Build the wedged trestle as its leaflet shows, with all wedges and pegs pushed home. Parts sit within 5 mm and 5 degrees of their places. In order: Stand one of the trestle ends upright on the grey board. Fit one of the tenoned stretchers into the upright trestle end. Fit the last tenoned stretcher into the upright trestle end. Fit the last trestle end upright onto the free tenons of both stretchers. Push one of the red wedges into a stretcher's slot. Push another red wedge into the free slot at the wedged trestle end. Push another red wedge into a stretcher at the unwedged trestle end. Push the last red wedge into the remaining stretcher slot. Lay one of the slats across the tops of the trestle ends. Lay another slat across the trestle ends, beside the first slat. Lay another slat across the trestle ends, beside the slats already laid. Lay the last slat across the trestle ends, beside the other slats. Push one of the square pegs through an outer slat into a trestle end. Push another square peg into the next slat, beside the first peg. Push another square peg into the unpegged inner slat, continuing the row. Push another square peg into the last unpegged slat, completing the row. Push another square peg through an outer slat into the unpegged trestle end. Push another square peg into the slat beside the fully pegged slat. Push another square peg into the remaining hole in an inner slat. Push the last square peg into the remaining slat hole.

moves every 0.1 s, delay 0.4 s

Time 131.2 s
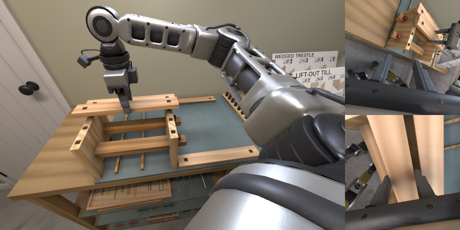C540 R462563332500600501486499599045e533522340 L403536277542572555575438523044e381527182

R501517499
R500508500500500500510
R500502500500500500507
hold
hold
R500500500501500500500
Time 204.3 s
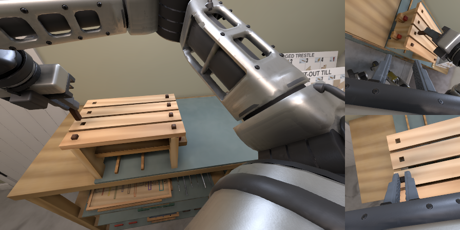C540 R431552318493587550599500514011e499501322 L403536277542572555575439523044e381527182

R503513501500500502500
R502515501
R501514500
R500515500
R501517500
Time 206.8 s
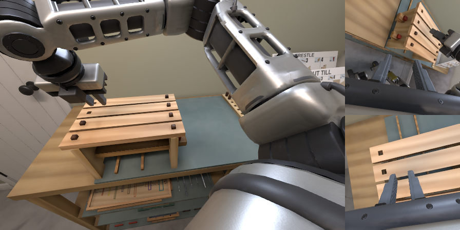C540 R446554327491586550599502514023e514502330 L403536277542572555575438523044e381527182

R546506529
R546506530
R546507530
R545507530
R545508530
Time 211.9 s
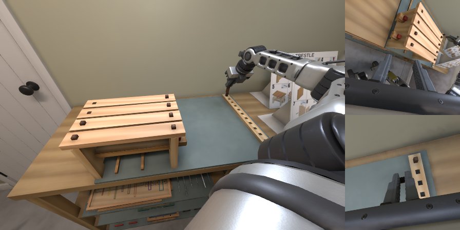C540 R573583411493586550599500515011e595536314 L403536277542572555575438523044e381526181

R455484475
R454485476
R454486476
R455486475
R455485475
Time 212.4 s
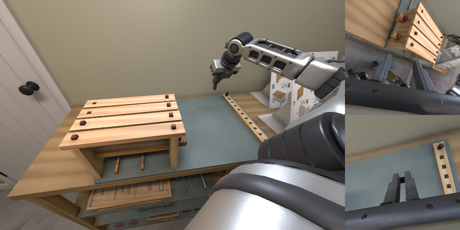C540 R546571397493586550599500514011e595535314 L403536277542572555575438523044e381526181

R454486475
R454487475
R454488475
R454488475e472483519
R454488475e469480518
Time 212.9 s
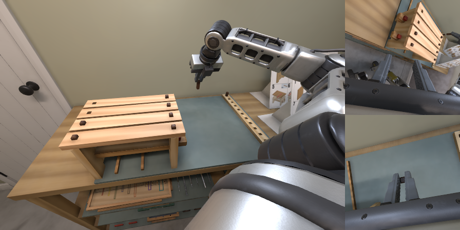C540 R524564384493586550599500514011e590532320 L403536277542572555575439523044e381526181

R455487475
R455489475
R454490475500500500500
R454490474
R454491473e454483508
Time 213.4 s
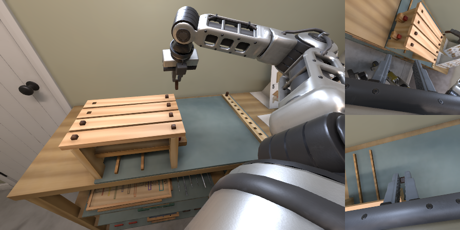C540 R499557370493586550599500515011e575523330 L403536277542572555575439523044e381526181

R455491473e453482504
R455492473e452485501
R454492473e451486497
R454493473e451488494
R455494473e451489490
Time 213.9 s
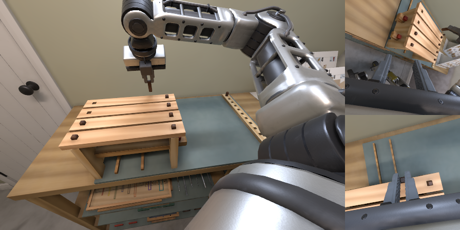C540 R472551355493586550599500514011e546512337 L403536277542572555575439523044e381526181

R455496473
R454499473
R454507476
R458513480
R473511488
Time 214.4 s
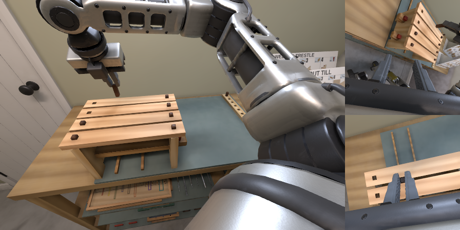C540 R447547340493586550599500514011e519506333 L403536277542572555575439523044e381526181

R490506496
hold
hold
hold
hold
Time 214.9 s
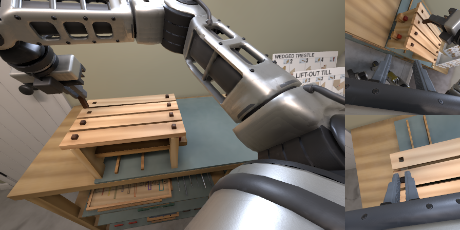C540 R429552331493586550599500514011e502508327 L403536277542572555575438523044e381526181

R501507501500500501500
R501514501500500502500e505503504
R501516501500500502500
R500514500
R500516500
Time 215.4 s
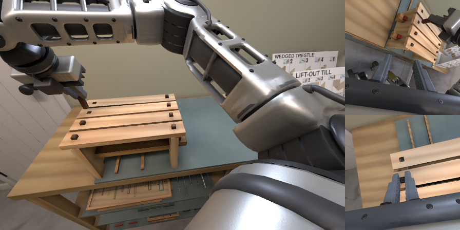C540 R430553331492586550599501515011e502509327 L403536277542572555575438523044e381526181

R501517501
R501517501
R500515500
R500509500
hold
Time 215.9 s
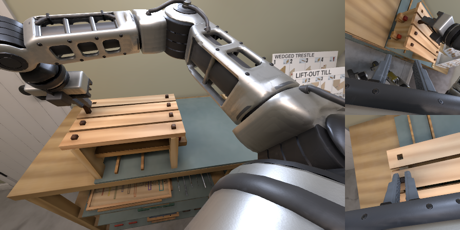C540 R430561331490586550599503515011e503511329 L403536277542572555575438523044e381526181

hold
hold
hold
hold
hold
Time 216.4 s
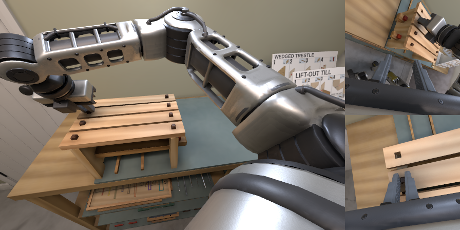C540 R430565332490586551599503515011e503514330 L403536277542572555575438523044e381526182

R500503500500500499512
hold
hold
R501503500499500500500
R501501500
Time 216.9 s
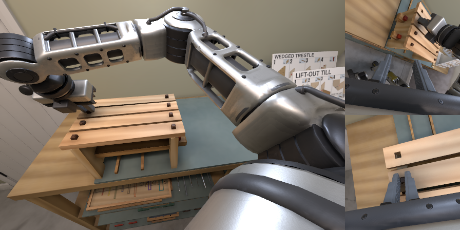C540 R430565332490586551599503515021e502514329 L403536277542572555575438523044e381526181

R501491500
R504478502
R517472510
R532476519e534487511
R542486526e544493515
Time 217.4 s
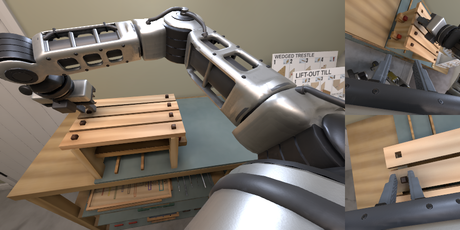C540 R430565331490586550599503515023e503514329 L403536277542572555575438523044e381526181

R545496528e548500515
R546502529e549505513
R546504529500500499500e549509510
R547505528e549510506
R546507528e548510502
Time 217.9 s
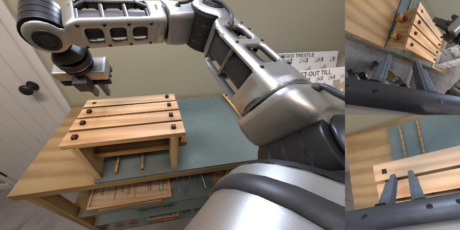C540 R444554340490586550599503515023e516509333 L403536277542572555575438523044e381526181

R546507528
R546507528
R546507528499501499500
R546507528
R546508528
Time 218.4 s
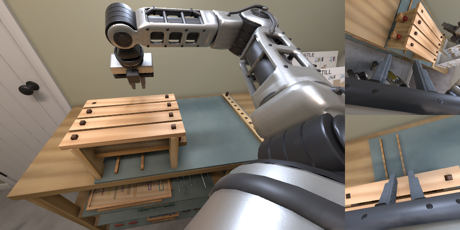C540 R469556356491586550599502515023e543513338 L403536277543572555575438523044e381526181

R545508528
R545508529
R545509529
R546511528
R546512528
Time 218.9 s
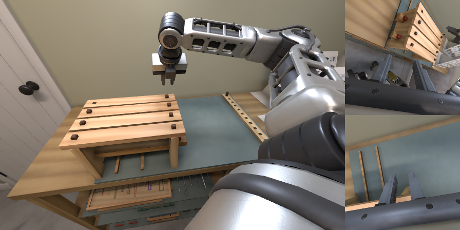C540 R497561373492586550599502514023e572524332 L403536277542572555575438523044e381526181

R545513527500500499500
R544513527
R544514528
R545515528
R545515527
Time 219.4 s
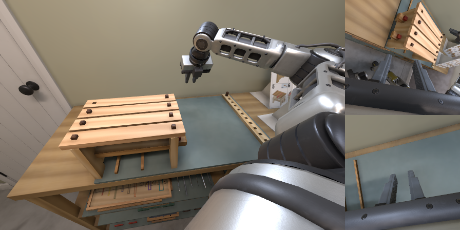C540 R522567388492586550599501514023e586531323 L403536277542572555575438523044e381526181

R544515527
R544516527501500499500
R543517527
R543518527
R543520527
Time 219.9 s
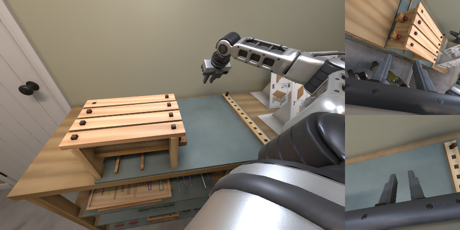C540 R544574402492587549599501514023e592533318 L403536277542572555575438523044e381526181

R542522526
R540524525
R536531523e476499521 Le501500500
R529534519
R517521512501500499500
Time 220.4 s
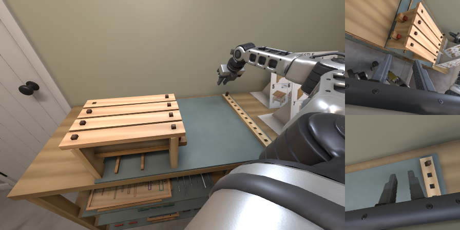C540 R568584417493587550599500514023e590533319 L403536277542572555575438523044e381526181

R505511504
hold
hold
hold
R500507499
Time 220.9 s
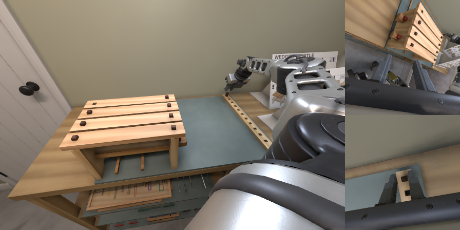C540 R583599426493587550599499515023e579536328 L403537277542572555575439523044e381527181

R500513498499500501500
R500511499
R499506500
hold
R500500500
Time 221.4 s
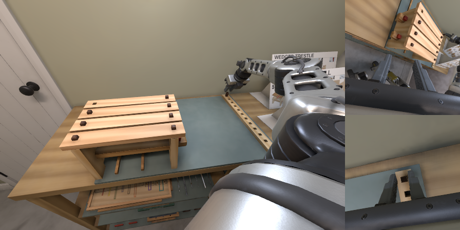C540 R583601426493587550599500514023e578536329 L403537277542572555575438523044e381527181

R500500500500500500477
R500500500
hold
hold
R501497500
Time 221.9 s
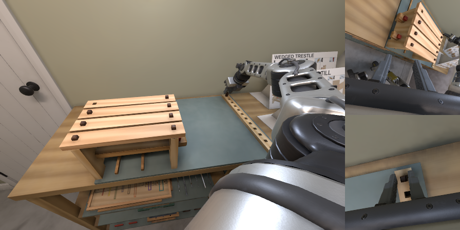C540 R583604426492587549599501515012e577538329 L403537277542572555575438523044e381527181

R500486500
R498472499
R487464493499500500500
R476462487
R466466483
R461471480
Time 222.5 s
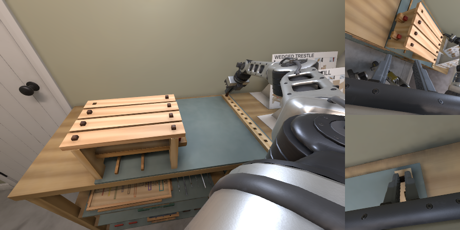C540 R583600426492587549599500515011e579535328 L403537277542572555575438523044e381527181

R458475479
R456478478
R455481478
R455483477
R455484477
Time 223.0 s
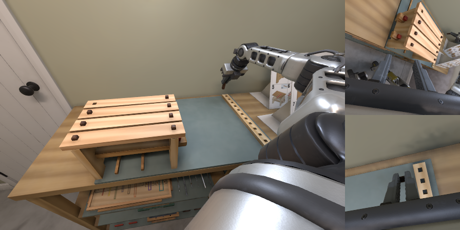C540 R567581417493587549599500514011e589533320 L403537277542572555575438523044e381527181

R454485477
R454485477
R454485476
R455486476e486490511 Le501500500
R454487476e483488512
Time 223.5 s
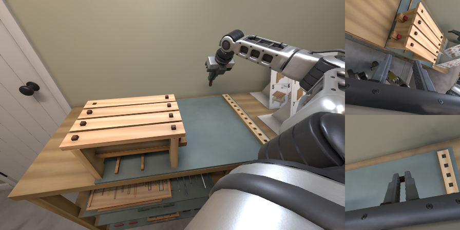C540 R543571405493587549599500514011e588532321 L403537277542572555575438523044e381527181

R454487476e479487514
R454488476e477486514
R455489476
R454490476
R454490475
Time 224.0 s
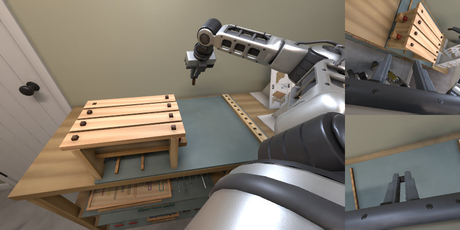C540 R520563393493587549599500514011e582528326 L403537277542572555575439523044e381527181

R454490475
R454491475e463483510
R454491476e461480507
R454490476
R454490475
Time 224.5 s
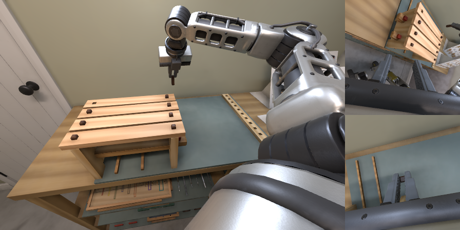C540 R495557380493587549599500514011e568520333 L403536277542572555575439523044e381527182

R454491475
R454492475501500500500
R454492474
R454493474e452488490
R453495475e453490487
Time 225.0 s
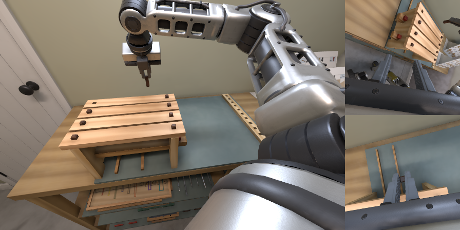C540 R467551365493587549599500514011e541510337 L403536277542572555575439523044e381527182

R453498476e453495485
R454506478e455501484
R458512481
R474511489
R490506497
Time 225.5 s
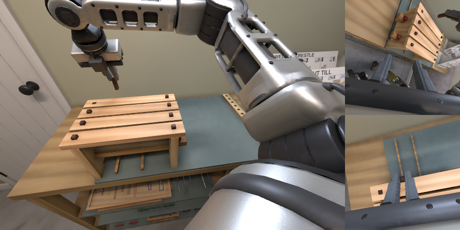C540 R444548352493587550599500514011e520505333 L403536277542572555575439523044e381527182

hold
hold
hold
hold
R501507500500500502500
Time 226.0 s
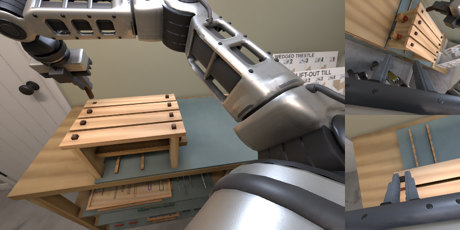C540 R427552344493587549599500514011e503507327 L403536277542572555575439523044e381527182

R502514499499500504500
R502516500
R501514500500500501500
R500516500
R501517501
